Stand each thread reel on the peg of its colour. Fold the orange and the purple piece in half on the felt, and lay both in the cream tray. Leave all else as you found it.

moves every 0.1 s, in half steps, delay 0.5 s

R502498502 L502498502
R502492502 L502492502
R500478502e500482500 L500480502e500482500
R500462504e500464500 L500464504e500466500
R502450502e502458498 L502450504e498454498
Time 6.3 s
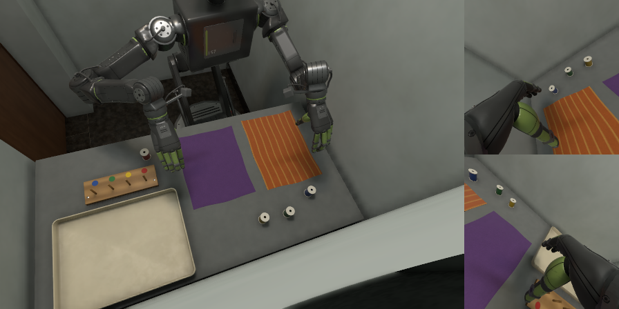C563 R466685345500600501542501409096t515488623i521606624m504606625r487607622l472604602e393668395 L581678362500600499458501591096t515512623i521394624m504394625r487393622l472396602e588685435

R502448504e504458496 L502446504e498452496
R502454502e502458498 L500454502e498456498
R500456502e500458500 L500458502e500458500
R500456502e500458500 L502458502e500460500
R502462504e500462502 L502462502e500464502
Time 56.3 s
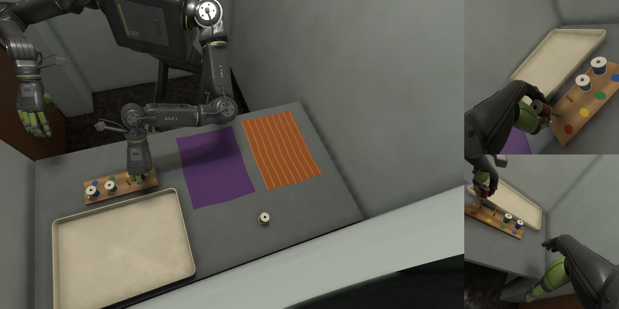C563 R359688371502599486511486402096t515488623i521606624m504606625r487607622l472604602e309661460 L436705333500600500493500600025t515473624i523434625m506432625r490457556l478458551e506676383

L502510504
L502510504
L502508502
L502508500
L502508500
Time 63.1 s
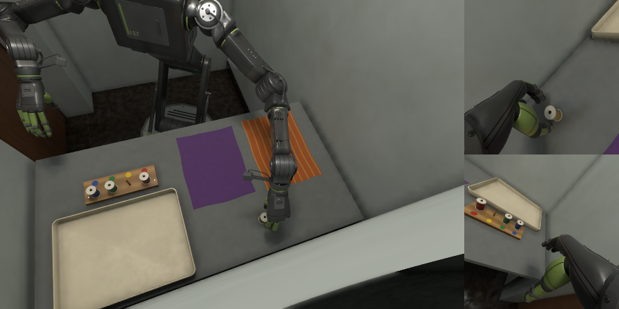C563 R359688371501599486511486402096t515488623i521606624m504606625r487607622l472604602e309660460 L548711299499600500494500600047t515485624i524423625m506422625r490460566l479461559e547661399

L498548502
L498544502
L500532502
L500516502
hold
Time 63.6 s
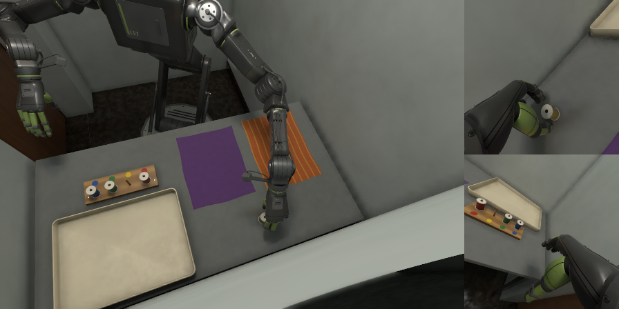C563 R359688371501599486511486402096t515488623i521606624m504606625r487607622l472604602e309660460 L548716300499600500494500600047t515485624i524423625m506422625r490460566l479461559e547662400

hold
hold
L500498502t500495500i500505500m500504500
L498500502
L498500502t500495500i500505500m500504500
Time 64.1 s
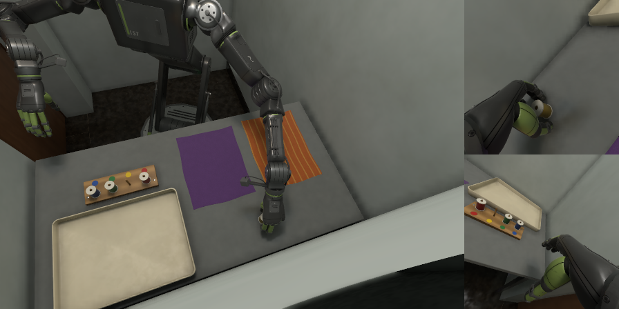C563 R360688371501599486511486402096t515488623i521606624m504606625r487607622l472604602e309661460 L548725299499600500494500600047t515485624i524423625m506422625r490460566l479461559e544666399

L500500502t500496500i500505500m500504500
L500500502t500496500i500505500m500504500
Lt500496500i500505500m500504500
L500500502t500496500i500505500m500504500
Lt500495500i500505500m500504500
Lt499500500i500501500m500504500
Lt500499500i499501500m500500501
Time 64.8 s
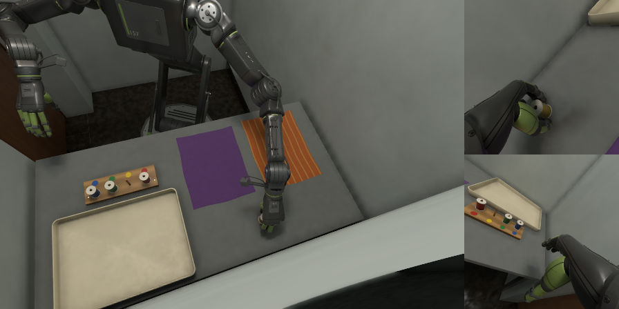C563 R359688371501599486511486402096t515488623i521606624m504606625r487607622l472604602e309660460 L548725299500600500494500600036t515479624i524429625m506427625r490460566l479461559e544666399

Lt500494498i499503499m500501499r500500499
Lt501489498i499505499m500502499r500500497l500500498
L500496502t501487497i499506498m500505498
L500482502r500500497l501500497
L500462502i499507498r500500497
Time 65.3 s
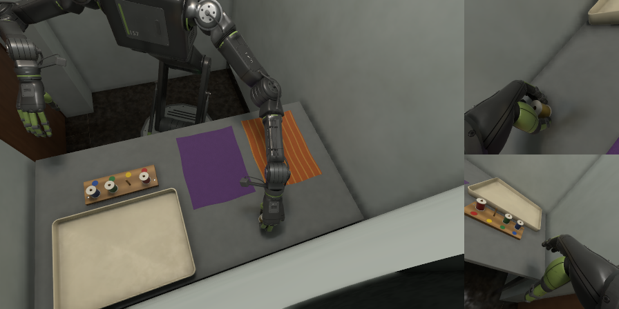C563 R359688371501599486511486402096t515488623i521606624m504606625r487607622l472604602e309660460 L548726299499600500494500600028t515476625i524435626m506433625r490460566l479461559e544667399

L500434502r500500497l501499498
L496412504r500500497l500500498
L481404504
L463412510m499505498r500499497l500500498
L434440517e513482507
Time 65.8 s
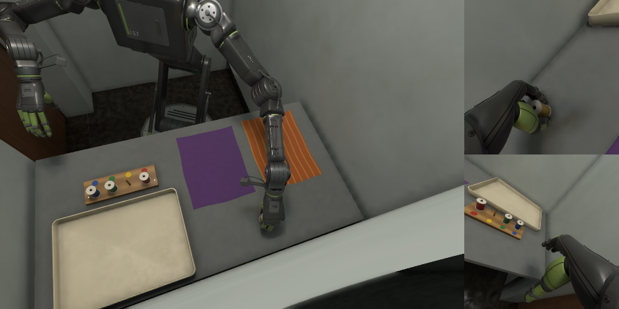C563 R359688371501599486511486402096t515488623i521606624m504606625r487607622l472604602e309661460 L548724299499600500493500600025t515474624i524435625m507433625r490460563l479461557e544666399

L411472523e508492505
L399490525r500499498l500499498
L399496525
L397498525
L397498525r499498499l500499499
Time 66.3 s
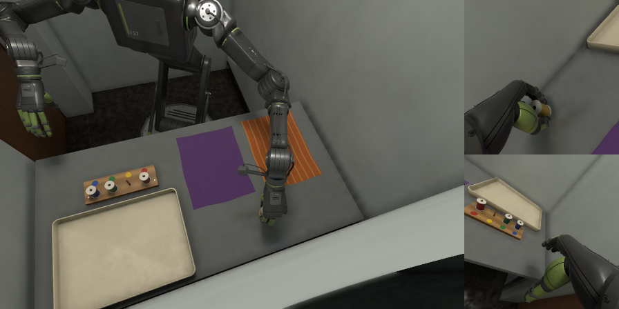C563 R360688371501599486511486402096t515488623i521606624m504606625r487607622l472604602e309660460 L544704300500600500494500600025t515474624i524435625m506433625r490460559l479461554e549659401

L397498525
L399498525
L399496525
L399496525
L399496525e455514469
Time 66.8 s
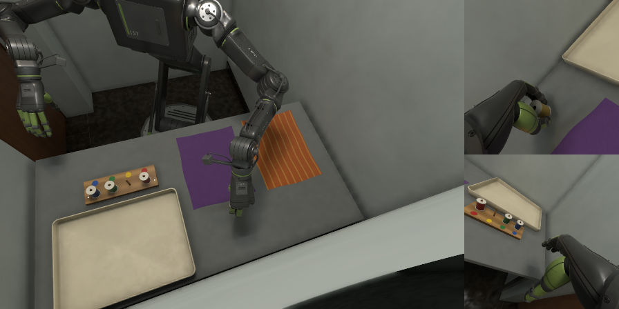C563 R359688371501599486511486402096t515488623i521606624m504606625r487607622l472604602e309661460 L515701307500600500493500600025t515474624i524435625m506433625r490459556l478459551e548660400

L399496525e449512468
L396496527e441514467
L399496525e437516469
L399498525500502498500e433514469
L401498525e429510470
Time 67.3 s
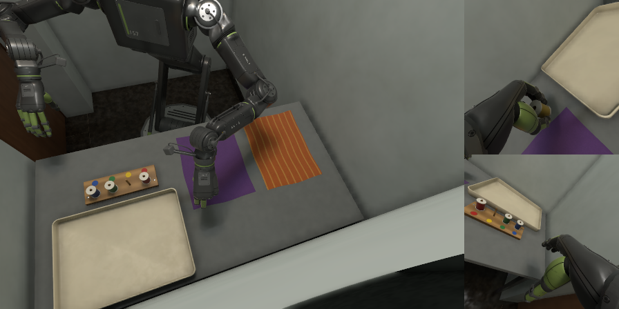C563 R359688371501599486511486402096t515488623i521606624m504606625r487607622l472604602e309660460 L487701313499600500493500600025t515474624i524435625m506433625r490457556l478458551e539666394

L399496525500500500500
L401496525
L400496527
L403498526
L407504524
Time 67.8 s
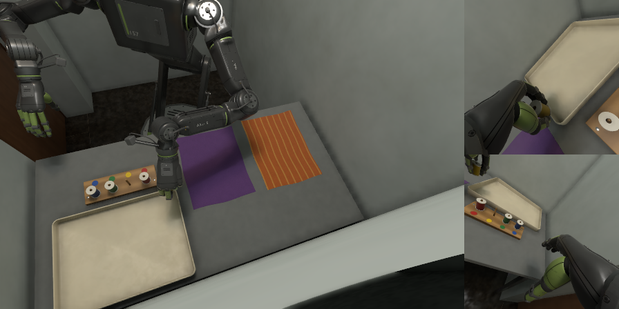C563 R359688371501599486511486402096t515488623i521606624m504606625r487607622l472604602e309661460 L459700320500600500494500600025t515474624i524435625m506433625r490457556l478458551e524669386

L417512521498500500500e430500494
L448520514
L479524506
L498520504
L502508502
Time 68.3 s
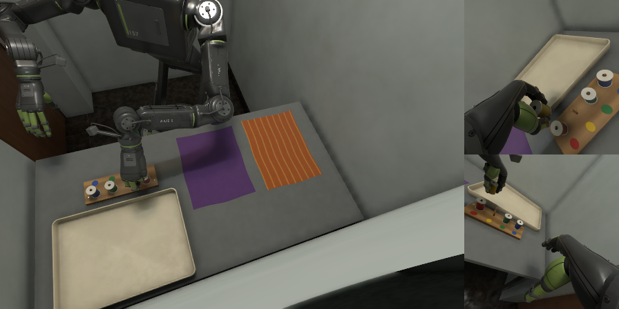C563 R359688371501599486511486402096t515488623i521606624m504606625r487607622l472604602e309661460 L432700326500600500494500600025t515474624i524435625m506433625r490457556l478458551e502672380

hold
hold
L502498502
hold
hold
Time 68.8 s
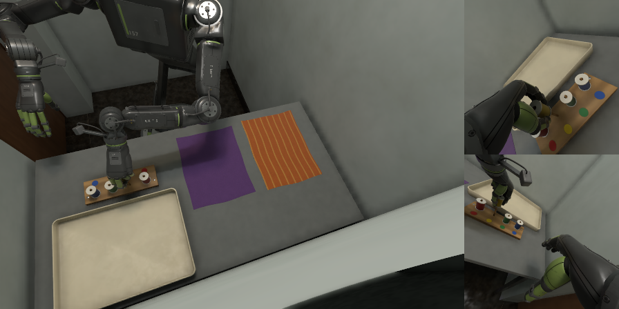C563 R359688371501599486511486402096t515488623i521606624m504606625r487607622l472604602e309661460 L422705329500600500494500600025t515474624i524435625m506433625r490457556l478458551e492673380

hold
L504498500
L506498501
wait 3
L502500502
L502504500
L500508500
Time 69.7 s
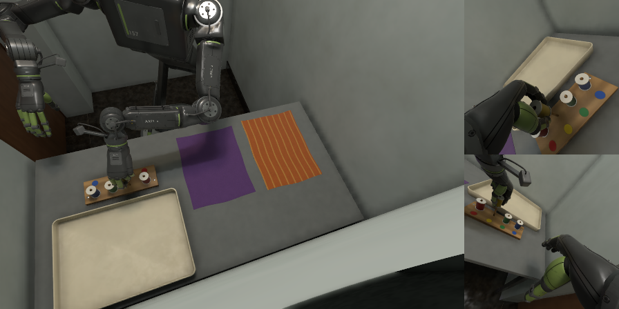C563 R359688371502599486511486402096t515488623i521606624m504606625r487607622l472604602e309661460 L422706328500600500494500600025t515474624i524435625m506433625r490457556l478458551e492673380

L500510502
L502510502
L502508502
L502508500
L502506502
L502506502
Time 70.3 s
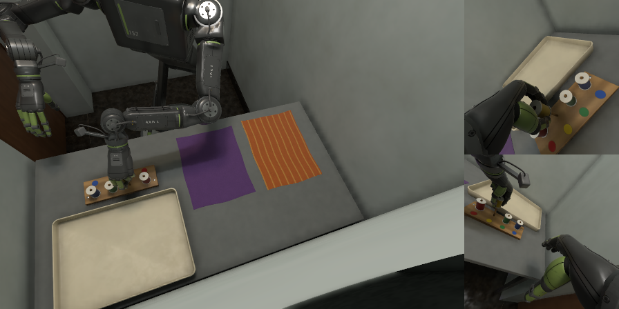C563 R359688371502599486511486402096t515488623i521606624m504606625r487607622l472604602e309661460 L422707328500600500494500600025t515474624i524435625m506433625r490457556l478458551e492674380

L502506502
hold
L504500500
hold
hold
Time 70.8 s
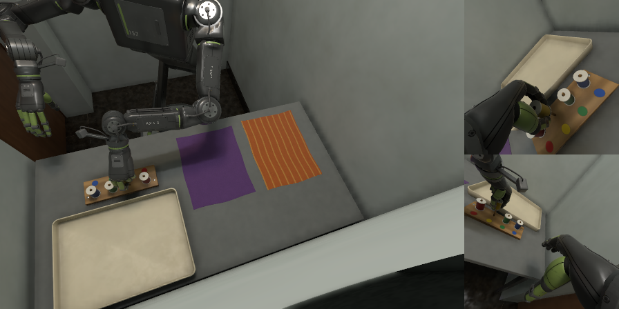C563 R359688371502599486511486402096t515488623i521606624m504606625r487607622l472604602e309661460 L422710328500600500494500600025t515474624i524435625m506433625r490457556l478458551e492675381

L504510500
L504522500
L504534502
L504540502
L504538502t499488498
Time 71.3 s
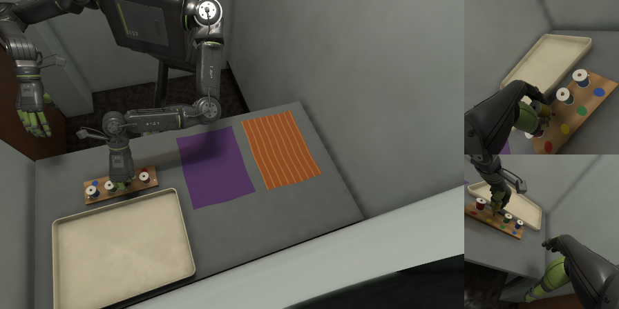C563 R359688371502599486511486402096t515488623i521606624m504606625r487607622l472604602e309661460 L422711328500600500494500600025t515474624i524435625m506433625r490457556l478458551e492676381

L504530502t499491498i500505499m500504499
Lt500497500i500502500m500501500
Lt500501500i500499500m500499500
L504496500t500503500i499497500m500497500
Lt500505500i499495500m500495500
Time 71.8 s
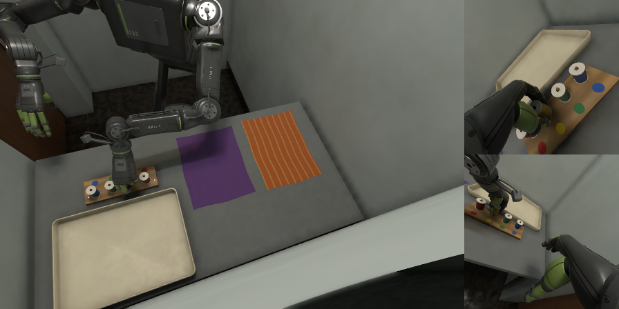C563 R359688371502599486511486402096t515488623i521606624m504606625r487607622l472604602e309661460 L422718328500600500494500600025t515474624i524435625m506433625r490457556l478458551e492678383

Lt500510499i500487499m500490500r500502504l500501504
L500496502t500507499i500490499m500493500r500501504l500501503
Lt500504500i500494500r500502507l501502505
Ll500500503
Lr500500504l500499503
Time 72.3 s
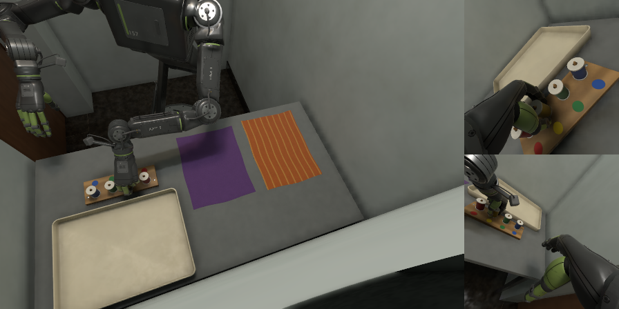C563 R359688371502599486511486402096t515488623i521606624m504606625r487607622l472604602e309661460 L422722328500600500494500600030t515477625i524433626m506431625r490457556l478458551e492680384

Lr500500502l500500502
Lr500500502
L500498502
Lr500500501l501500501
Lr500500501l501500501
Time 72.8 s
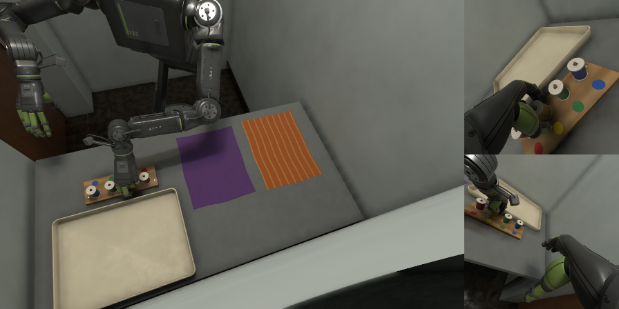C563 R359688371502599486511486402096t515488623i521606624m504606625r487607622l472604602e309661460 L422721328500600500494500600047t515484624i524422625m506423625r490460563l478460556e492680384

hold
Ll500501501
L502490502
L502478502
L502462500e501480488
L502444500
L502432500
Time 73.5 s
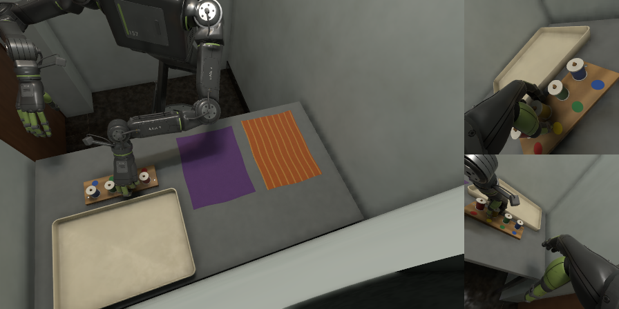C563 R359688371502599486511486402096t515488623i521606624m504606625r487607622l472604602e309661460 L422721328500600500494500600047t515484625i524422625m506423625r490460566l479460559e491680384

L502430500
L502438502502500500500
L502454502
L502474502
L502488500
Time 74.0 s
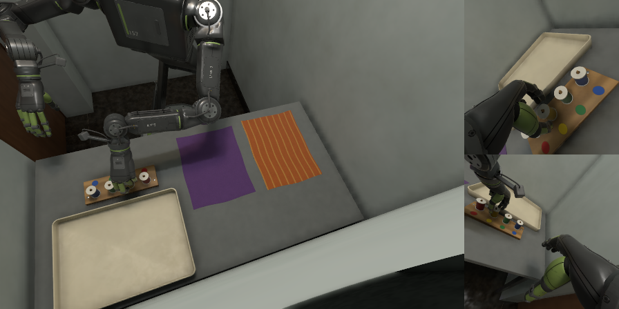C563 R359688371502599486511486402096t515488623i521606624m504606625r487607622l472604602e309661460 L422712328500600499494501600047t515484625i524422625m506423625r490460566l478461559e492676382

hold
hold
L502498502
Le495510506
Le484530516
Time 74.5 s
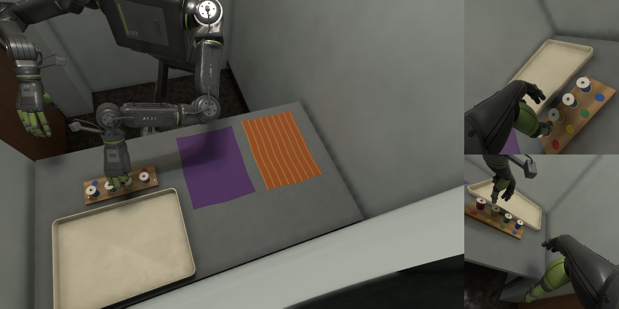C563 R359688371502599486511486402096t515488623i521606624m504606625r487607622l472604602e309661460 L422700329500600500494500600047t515484625i524422625m506423625r490460566l478461559e491671379

Le473544525
L502498502e467548531
Le462546534
Le460542536
Le458538536
Le465528530
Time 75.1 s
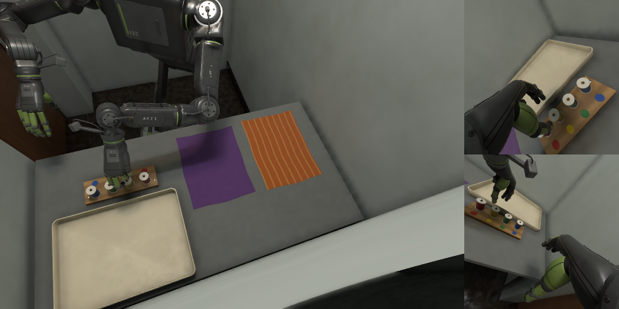C563 R359688371502599486511486402096t515488623i521606624m504606625r487607622l472604602e309661460 L422700328500600500494500600047t515484625i524422625m506423625r490460566l478461559e489674381

hold
hold
hold
hold
Re508522499 L502498502
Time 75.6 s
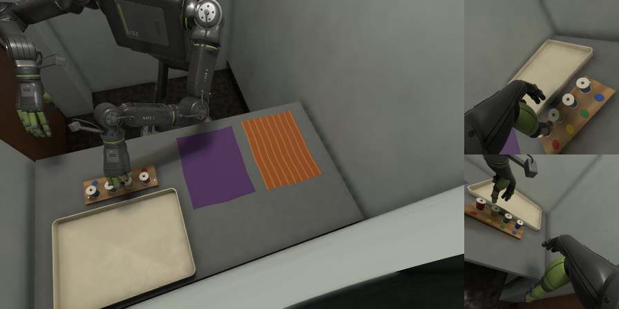C563 R359688371501599486511486402096t515488623i521606624m504606625r487607622l472604602e309661460 L422700328500600501494499600047t515484625i524422625m506423625r490460566l478461560e479686389

Re517544496
Re525556493
Re529562491
R500496500e535564490
Re540564488
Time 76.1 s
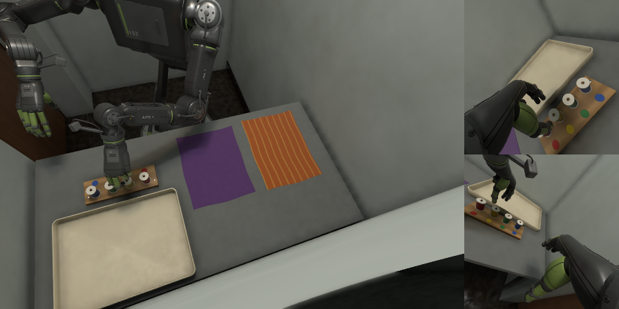C563 R359688371501599486511486402096t515488623i521606624m504606625r487607622l472604602e310661460 L422700328500600500494500600047t515484625i524422625m506423625r490460566l478461560e477687391

Re546564485
R502498502e552564482
R502498502500502502500e556562480
R502498502e542542484
Re519518492
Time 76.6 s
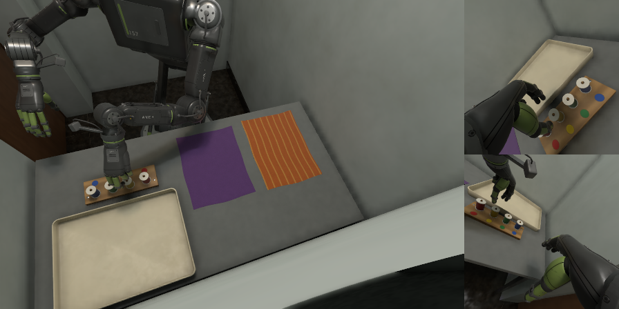C563 R359687371502599486511486402096t515488623i521606624m504606625r487607622l472604602e316675459 L422700328500600500494500600047t515484625i524422625m506423625r490460566l478461560e477687391

R502496502500500500500
hold
hold
R502498500
B501501505
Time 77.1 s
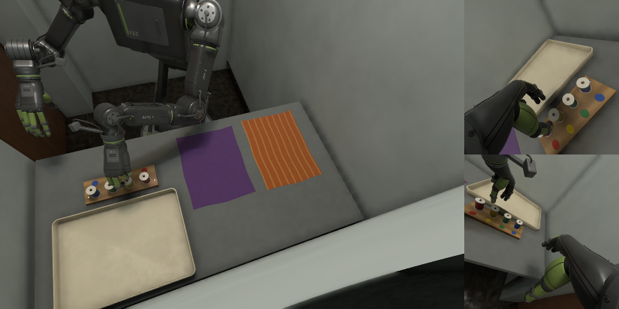C563 R359688371501599486511486402096t515488623i521606624m504606625r487607622l472604602e329691454 L422700328500600500494500600047t515484625i524422625m506423625r490460566l478461560e477687391

B502502515
B503504527
B504505538
B506507549
B507509559
B508510565
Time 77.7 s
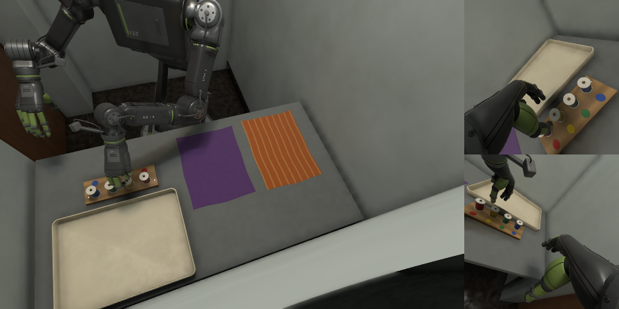C563 R360688370502599486512486402096t515488623i521606624m504606625r487607622l472604602e330691453 L423700328500600500493500600047t515484625i524422625m506423625r490460566l478461559e477687391

B508511571
B508511575
B509511577
B509511577
B508511574
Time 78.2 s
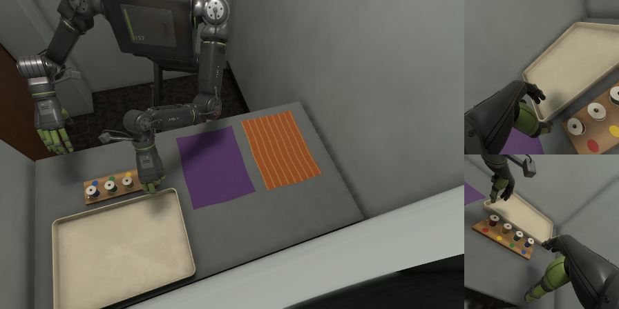C563 R382688354504599487529486405096t515488623i521606624m504606625r487607622l472604602e337691433 L452700324500600500475500597047t515484625i524422625m506423625r490460566l478461560e492687395

B508511571
B508510565
B507508557
B505507548
B504505537
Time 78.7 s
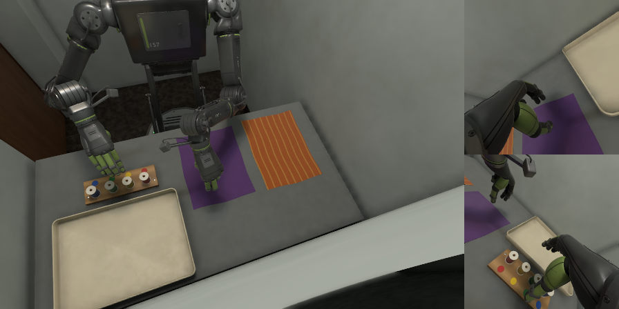C563 R423688337508599488554486417096t515488623i521606624m504606625r487607622l472604602e357691401 L498700328500600500449500586047t515484625i524422625m506423625r490460566l478461560e517687407

B503504526
B502502513
hold
hold
hold
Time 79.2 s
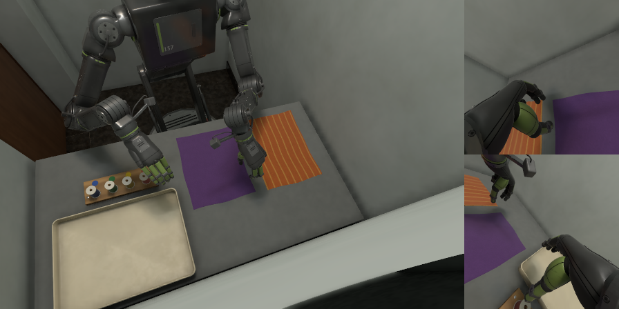C563 R457688333510599490571486431096t515488623i521606624m504606625r487607622l472604602e380691379 L533700340500600500431500573047t515484625i524422625m506423625r490460566l478461560e534687423

hold
hold
hold
Lt500503501i500496501m500498501r500500501
Lt500511501i499487501m500491501r500502512l501501504
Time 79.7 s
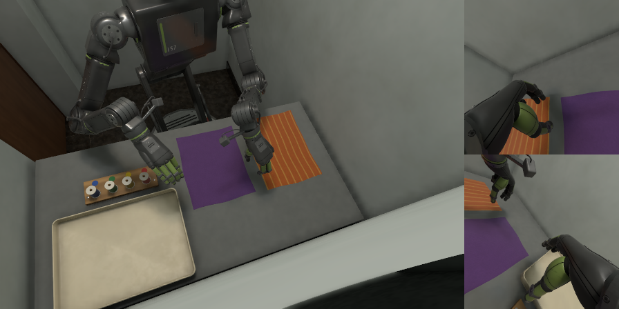C563 R462688332510599491573486434096t515488623i521606624m504606625r487607622l472604602e385691375 L537700342500600500429500570047t515484625i524422625m506423625r490460566l478461560e537687426

Lt500521500i498480500m499481501r499491538l501499526
Lt500523498i498481499m498476500r495457553l497476546
Lt500517497m498481499r498433539l492440538
Li499492498r499450516l493437515
Lm500496499r501473500l496464498
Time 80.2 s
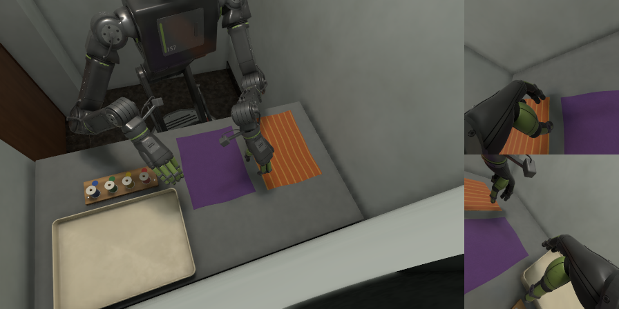C563 R462688332510599491573486434096t515488623i521606624m504606625r487607622l472604602e385691375 L537700342500600500429500570051t515486625i524419626m506421626r490460567l478461560e537687426

Lr500490499l500488495
Lr500494499l500495497
hold
Re483484492
Re465466486
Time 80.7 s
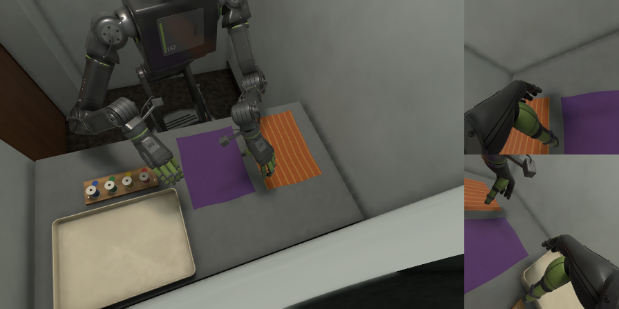C563 R462688332510599491573486434096t515488623i521606624m504606625r487607622l472604602e385691375 L537700342500600500429500570096t515512623i521396625m504395625r487401623l472403606e537687426

Re460458484
Re467464486
hold
hold
hold
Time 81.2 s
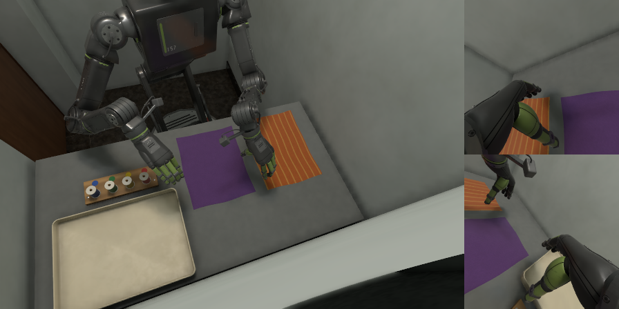C563 R462688332510599491573486434096t515488623i521606624m504606625r487607622l472604602e384690374 L538700342500600500429500570096t515512623i521394624m504394625r487393622l472399604e537687426

R519500510500502500500t500511501i500489501m500488500r500488500l500491504 L511498511500504500500t500483501i500512501m500512500r500512500l500511505e519496510
R538504520500506500500 L524500521498506500500e544496523
R563508531502510500500t500514501i500487500m500488500r500489500l500493503 L543500533496510502500t500486500i500513500m500512500r500511500l500511504e566494539
R584512541502512498500t500512500i500489500m500488500r500489500l501493503e579520476 L558502542496516502500t500495500i500511500m500512500r500511500e571500554
R598512547502514498500t500504500i500499500m500499500r500494500e586508471 L567502552498520502500t500495500i500502500m500501500r500508500l500501500e565506565
